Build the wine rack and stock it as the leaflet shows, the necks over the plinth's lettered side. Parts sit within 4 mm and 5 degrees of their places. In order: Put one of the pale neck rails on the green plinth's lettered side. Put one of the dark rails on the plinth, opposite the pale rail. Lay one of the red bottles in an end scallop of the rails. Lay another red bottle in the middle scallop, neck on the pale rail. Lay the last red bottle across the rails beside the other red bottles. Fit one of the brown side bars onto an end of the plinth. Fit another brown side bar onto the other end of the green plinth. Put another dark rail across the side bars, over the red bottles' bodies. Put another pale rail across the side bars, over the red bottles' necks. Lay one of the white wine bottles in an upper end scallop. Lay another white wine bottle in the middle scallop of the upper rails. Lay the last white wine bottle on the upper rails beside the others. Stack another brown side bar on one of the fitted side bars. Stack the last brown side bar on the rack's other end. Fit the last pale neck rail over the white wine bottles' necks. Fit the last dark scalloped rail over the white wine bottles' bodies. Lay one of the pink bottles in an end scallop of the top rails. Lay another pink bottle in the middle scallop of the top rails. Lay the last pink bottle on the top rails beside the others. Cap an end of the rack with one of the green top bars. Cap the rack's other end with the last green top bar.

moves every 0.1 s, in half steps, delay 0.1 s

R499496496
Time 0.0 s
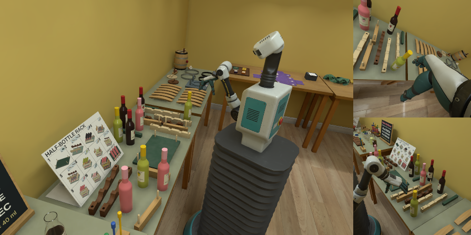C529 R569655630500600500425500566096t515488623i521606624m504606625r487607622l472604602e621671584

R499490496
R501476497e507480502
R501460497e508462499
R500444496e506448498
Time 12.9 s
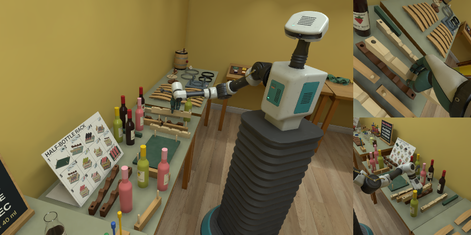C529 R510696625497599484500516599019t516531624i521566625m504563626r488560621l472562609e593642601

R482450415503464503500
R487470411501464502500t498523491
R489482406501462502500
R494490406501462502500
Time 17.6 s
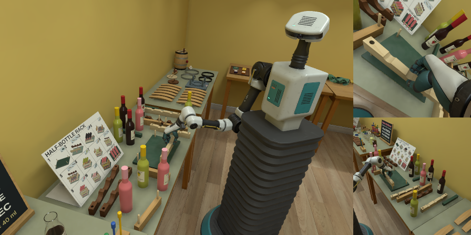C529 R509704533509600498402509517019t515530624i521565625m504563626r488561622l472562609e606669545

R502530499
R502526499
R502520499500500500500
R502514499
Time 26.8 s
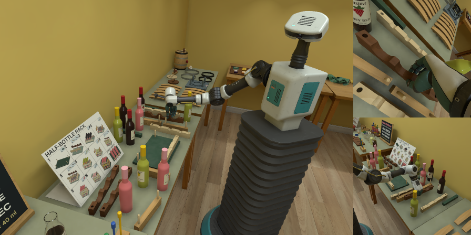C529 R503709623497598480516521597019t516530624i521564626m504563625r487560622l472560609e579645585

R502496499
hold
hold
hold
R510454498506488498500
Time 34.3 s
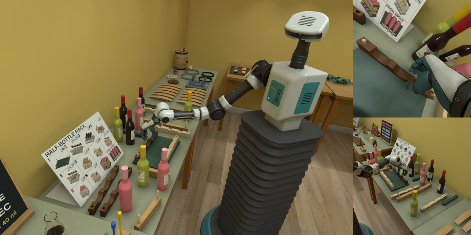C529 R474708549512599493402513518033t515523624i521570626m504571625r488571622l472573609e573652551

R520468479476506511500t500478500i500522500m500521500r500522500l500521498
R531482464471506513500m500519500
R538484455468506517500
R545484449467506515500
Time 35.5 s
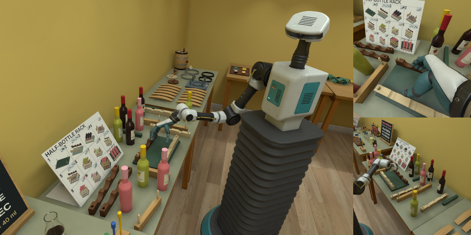C529 R492696528488583446403502524077t515501624i521592626m504593626r488593622l472594607e601666562

hold
hold
R499498498
hold
hold
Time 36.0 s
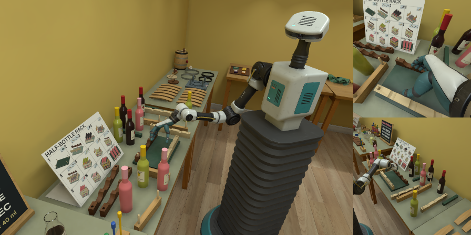C529 R491696528488583446403502524077t515501624i521592626m504593626r488593622l472594607e600666562

hold
B502501498
B508502490
B517503480
B526505469
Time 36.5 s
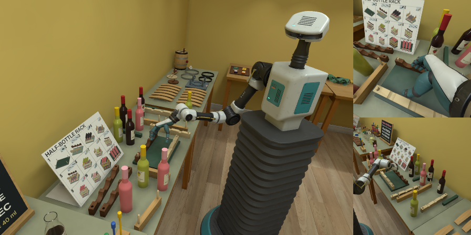C529 R491696529488583446403502525077t515501624i521592626m504593626r488593622l472594607e600666561

B533507461
B539508454
B544508448
B546508444
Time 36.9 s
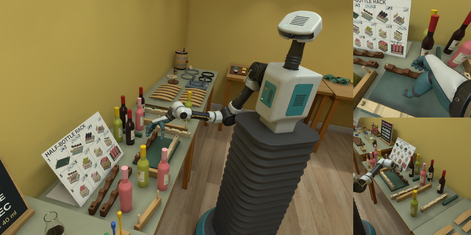C529 R482696539482583448407502536077t515501624i521592626m504593626r488593622l472594607e594666559

B547508444
B546508445
B543508449
B539508453
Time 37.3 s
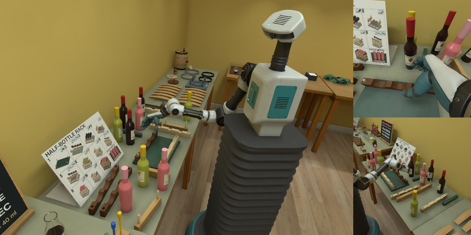C529 R472696556474583451414502550077t515501624i521592626m504593626r488593622l472594607e586666557

B532506462
B525505470
B516503479
B507502490
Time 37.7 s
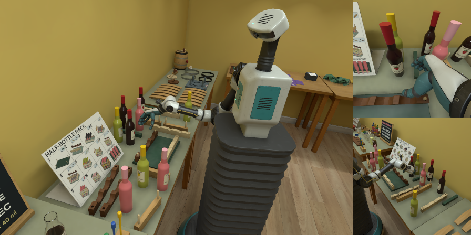C529 R466696569468583455420502560077t515501624i521592626m504593626r488593622l472594607e581666557

hold
hold
hold
hold
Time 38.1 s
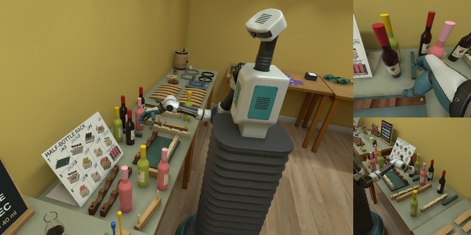C529 R467696571467583455421502562077t515501624i521592626m504593626r488593622l472594607e580666557

hold
hold
hold
hold
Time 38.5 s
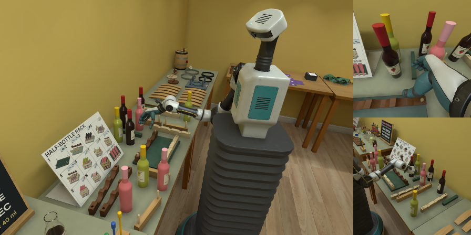C529 R466696571467583455421502562077t515501624i521592626m504593626r488593622l472594607e580666556

R493488498489504511500
R485482499479508523500
R483480500474510527500
R483480500474510527500
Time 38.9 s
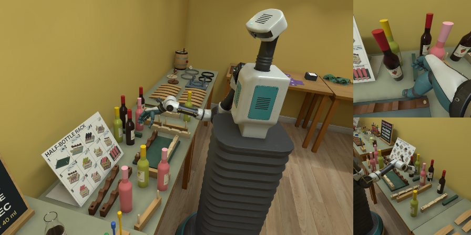C529 R464694571460577450423501564077t515501624i521592626m504593626r488593622l472594607e581666558

R483478500474510527500
R485478501474510527500
R490478508474512527500
R497482514475512525500
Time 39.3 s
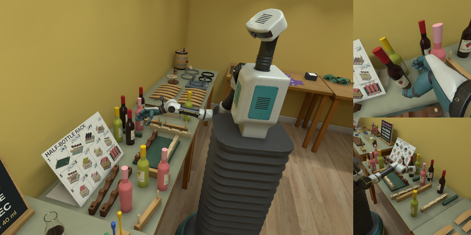C529 R460690571443557441428499569077t515501624i521592626m504593626r488593622l472594607e584666560

R500488511484508515500
hold
hold
hold
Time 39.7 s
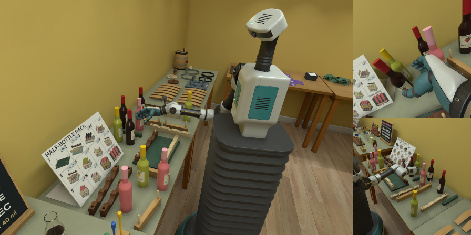C529 R459687573434542438432500573077t515501624i521592626m504593626r488593622l472594607e586665561

hold
hold
hold
R500496496
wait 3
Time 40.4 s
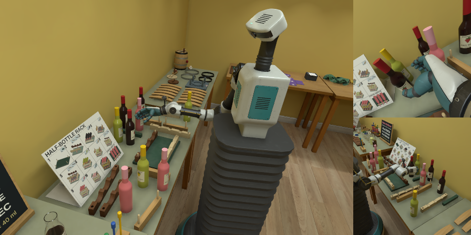C529 R459687573434543438432500573077t515501624i521592626m504593626r488593622l472594607e585666561

R479520480
R459542460
R446550450
R450546453
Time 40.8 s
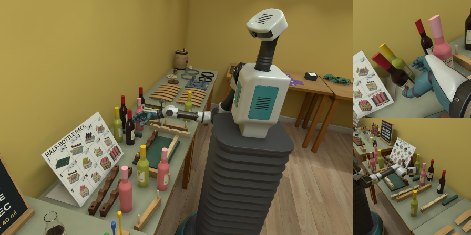C529 R455691569434542438432500573077t515501624i521592626m504593626r488593622l472594607e580666556

R459538460
R471528470
R481518479
R487514483
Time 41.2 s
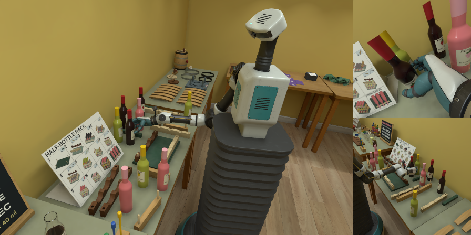C529 R446700560434542438432500573077t515501624i521592626m504593626r488593622l472594607e570665548

R492504490
hold
hold
hold
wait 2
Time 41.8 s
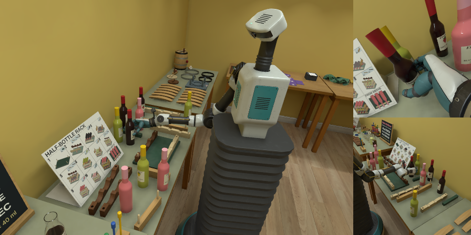C529 R444702559434543438432500573077t515501624i521592626m504593626r488593622l472594607e567665546

R504496500
hold
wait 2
Rt500506500i500496500m500495500r500495500l500490502
hold
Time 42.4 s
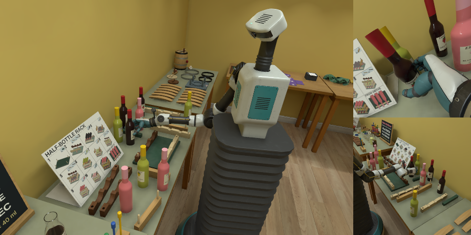C529 R444702559434543438432500573077t515501624i521592626m504593626r488593622l473594607e568665547

Rt500506500i500496500m500495500r500495500l500492501
Rt500506500i500496500m500495500r500495500l500495500
Rt500505500i500496500m500495500r500495500l500496500
Rt500505500i500496500m500495500r500495500l500495500
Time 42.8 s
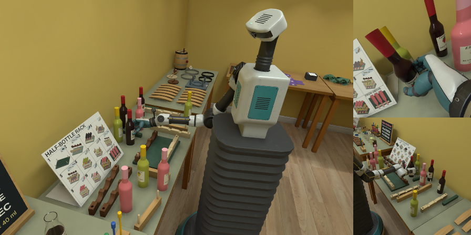C529 R444702559434543438432500573063t515509624i521587626m504586626r488586622l473582609e568665547

Rt500505500i500496500m500495500r500495500l500495500
Rt500505500i500496500m500495500r500495500l500495500
Rt500499500i500495500m500500499r500495500l500495500
Rt500499500i500495500r500495500l500495500
Rt500501500i500500499m500499500r499500500l500499500
Rt501515499i500495499m500495500r500499500l500504500
